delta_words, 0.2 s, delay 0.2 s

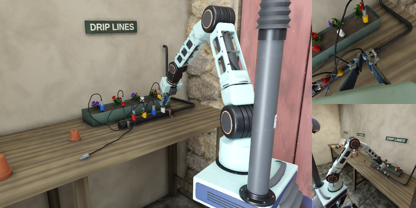R 35 374 1382, -23 76 61, 94 0 35, 13. Base. Camera 471, -1 27 96, 100 2 0

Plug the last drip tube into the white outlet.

R down 17 near 1 close 13 B500500500
